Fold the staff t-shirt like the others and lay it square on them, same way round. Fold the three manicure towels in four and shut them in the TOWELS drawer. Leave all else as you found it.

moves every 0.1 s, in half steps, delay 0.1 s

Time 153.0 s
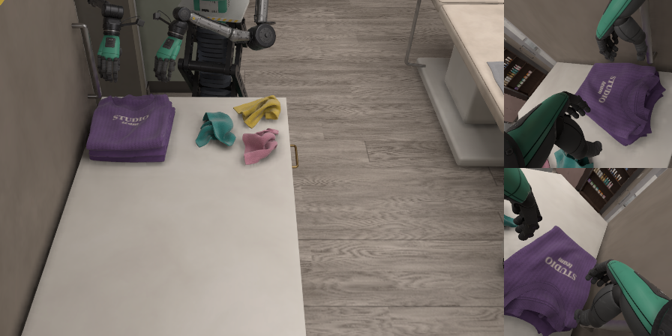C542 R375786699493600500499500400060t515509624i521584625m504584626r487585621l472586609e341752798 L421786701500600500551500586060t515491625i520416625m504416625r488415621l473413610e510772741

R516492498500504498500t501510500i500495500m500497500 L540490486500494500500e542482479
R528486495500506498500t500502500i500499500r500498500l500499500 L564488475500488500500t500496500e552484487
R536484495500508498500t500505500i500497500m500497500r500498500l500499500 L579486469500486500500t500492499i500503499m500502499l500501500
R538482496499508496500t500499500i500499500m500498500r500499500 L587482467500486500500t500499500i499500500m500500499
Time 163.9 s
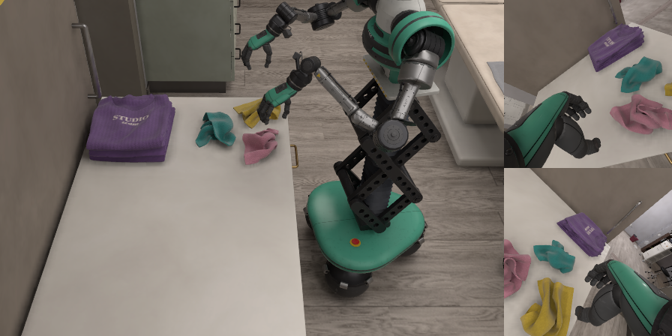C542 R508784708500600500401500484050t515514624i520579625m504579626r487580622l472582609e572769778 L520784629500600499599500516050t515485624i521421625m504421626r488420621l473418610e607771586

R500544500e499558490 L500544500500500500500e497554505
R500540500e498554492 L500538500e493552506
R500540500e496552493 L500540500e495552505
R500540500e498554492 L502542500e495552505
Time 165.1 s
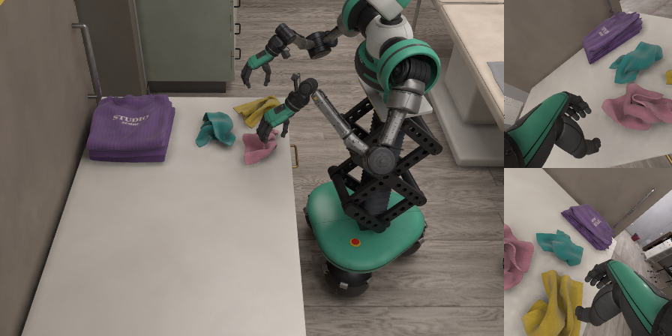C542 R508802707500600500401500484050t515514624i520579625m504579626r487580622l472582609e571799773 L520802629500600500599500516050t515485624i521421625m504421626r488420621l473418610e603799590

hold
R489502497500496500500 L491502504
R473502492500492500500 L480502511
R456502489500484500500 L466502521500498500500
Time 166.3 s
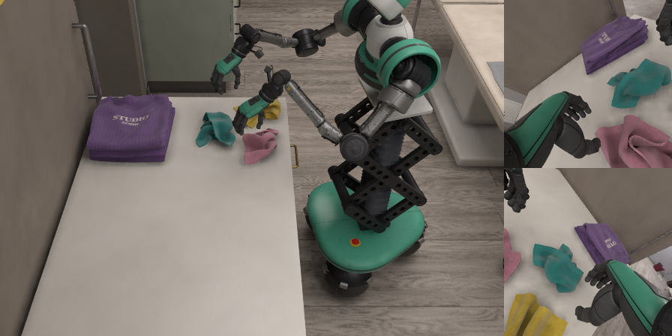C542 R478803700501600501414501450050t515514624i520579625m504579626r487580622l472582609e556790763 L498803642500600500598500521050t515485624i521421625m504421626r488420621l473418610e585796603

R429502481499476502500 L446500532500496500500
R440500484498478500500 L455500526500496500500
R456500489500482500500 L468500521
R475500492500490502500 L483500513500498502500
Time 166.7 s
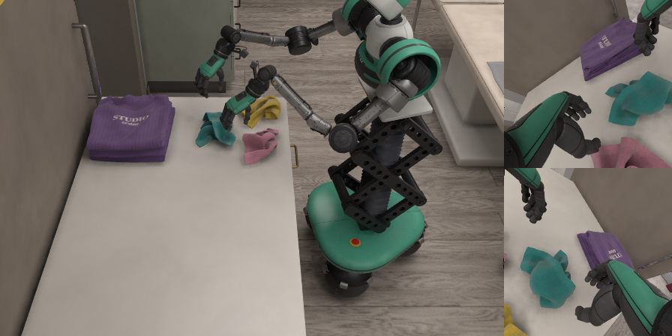C542 R464803696501600500423501436050t515514624i520579625m504579626r487580622l472582609e549783755 L487803648501600500597500524050t515485624i521421625m504421626r488420621l473418610e576792611

R491500496
hold
hold
L500500498
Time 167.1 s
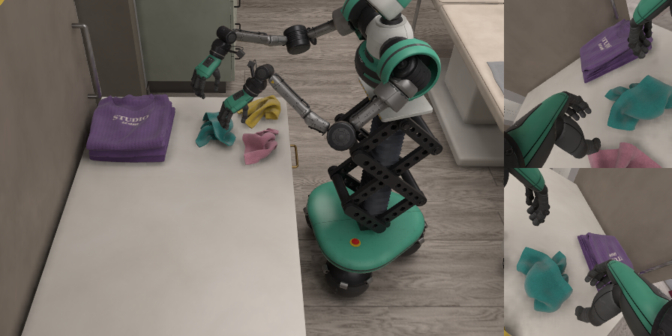C542 R461803696500600500425500434050t515514624i520579625m504579626r487580622l472582609e547781752 L486803649500600500597500525050t515485624i521421625m504421626r488420621l473418610e575791613

hold
L500500500500502500500t500496500i500504500m500504500r500504500l500502500
L498498500500510500500t500495500i500505500m500505500r500505500l500503500
L498498499500518500500i500505500m500506500r500505500
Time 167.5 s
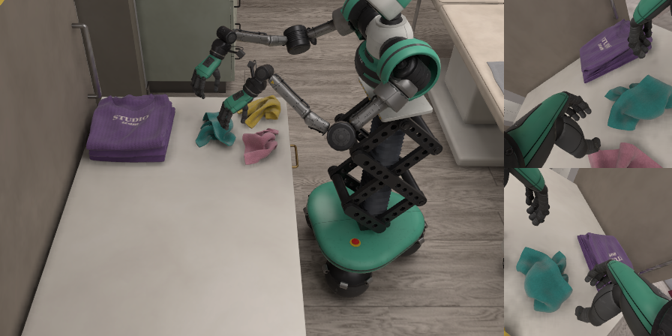C542 R461803696500600500425500434050t515514624i520579625m504579626r487580622l472582609e547781752 L486803649500600500597500524046t515484624i521423625m504423626r488422621l473419610e575791613

L495500497500528500500t500496500i500504500r500504500l500503500
L495502497502534500500t500494499m500502499l500505500
L493504498502536500500t500501500i499500500m500501500r500501500l500500499
L494504500500536502500t500498500i500501500m500501500r500501500l500502500
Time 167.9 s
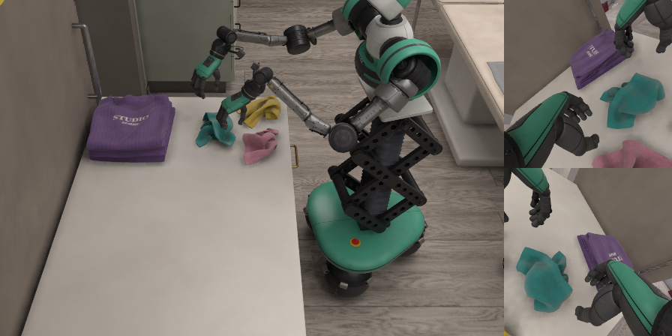C542 R461803696500600500425500434050t515514624i520579625m504579626r487580622l472582609e547781752 L485804649500600500600500503035t515478624i521427625m504428625r488427621l473424610e576791610

L494504500500536502500t501490498i500506499m500503499
L496506499500536500500t500501500i500499500m499500500l500502500
L496506499500538500500t499503500i500499500m500499500
L496508499502538500500
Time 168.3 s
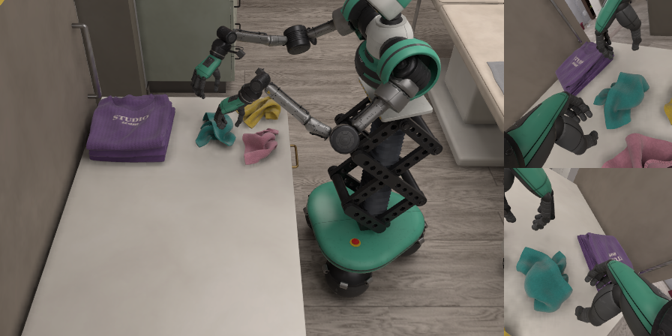C542 R461803696500600500425500434050t515514624i520579625m504579626r487580622l472582609e547781752 L483805649500600500597500475031t516475623i521429625m504429625r488427621l473425609e576790607

L496510499502536500500
L496510501500536500500
L494510501500536502500
L494510501500536502500
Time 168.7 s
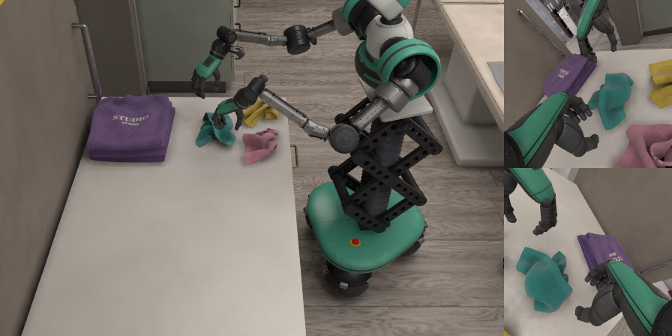C542 R461803696500600500425500434050t515514624i520579625m504579626r487580622l472582609e547781752 L482807649500600500586500450036t515479624i521428625m504428625r488427621l473425609e575788606

L496510501500536500500
L496512501502536500500
L496512501502536500500
L497514503500538500500
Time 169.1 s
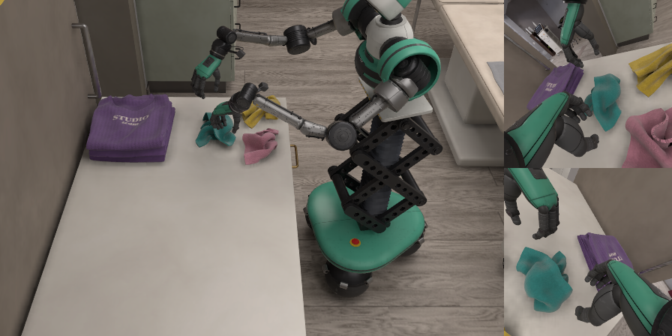C542 R461803696500600500425500434050t515514624i520579625m504579626r487580622l472582609e547781752 L481810649500600500570500428036t515479624i521428625m504428625r488427621l473425609e573786606

L497514503500538500500
L497516503500536500500
L497520503500536502500
L499524504500536502500
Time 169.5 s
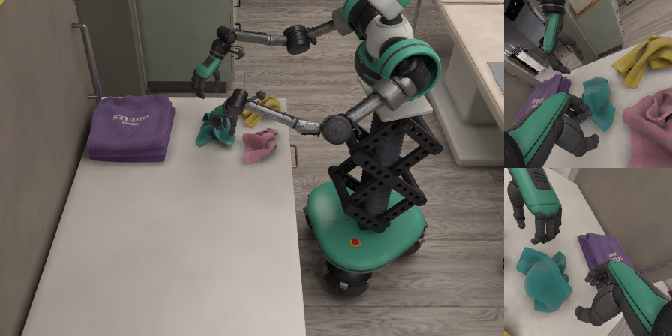C542 R461803696500600500425500434050t515514624i520579625m504579626r487580622l472582609e547781752 L480813650500600500547500412036t515479624i521428625m504428625r488427621l473425609e569782609

L499528502500536500500
L497534505500534500500
L499544502500524500500
L500550500498514500500
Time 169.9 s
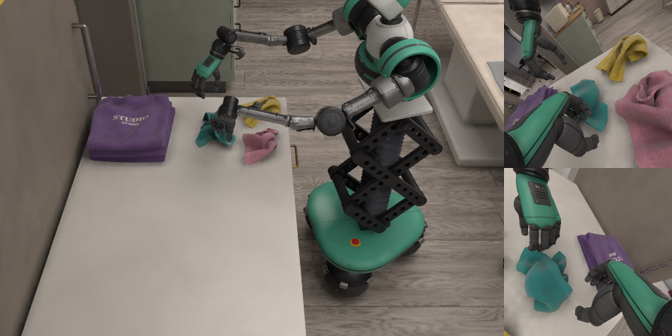C542 R461803696500600500425500434050t515514624i520579625m504579626r487580622l472582609e547781752 L480820650500600500524500403036t515479624i521428625m504428625r488427621l473425609e564777614

L502548500
L502536500
L502520500
hold
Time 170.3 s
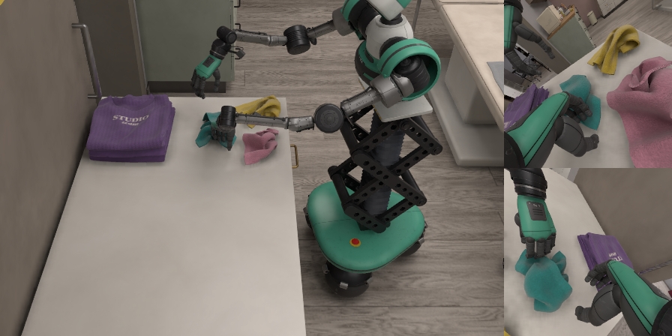C542 R461803696500600500425500434050t515514624i520579625m504579626r487580622l472582609e547781752 L480829650500600500520500402036t515479624i521428625m504428625r488427621l473425609e563777618

L500500500
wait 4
L502498500
hold
hold
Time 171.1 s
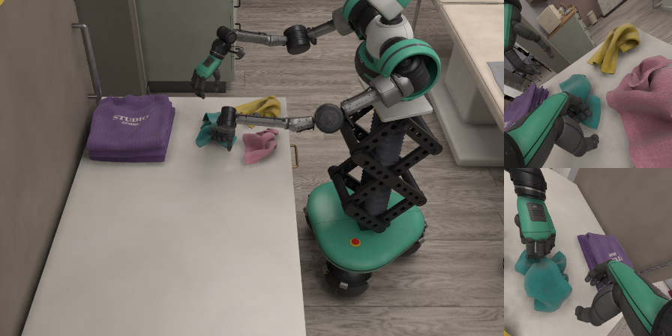C542 R461803696500600500425500434050t515514624i520579625m504579626r487580622l472582609e547781752 L480829650500600500520500402036t515479624i521428625m504428625r488427621l473425609e563777618

hold
L500500500
L500502500
L500504502
L500506502
L502506500
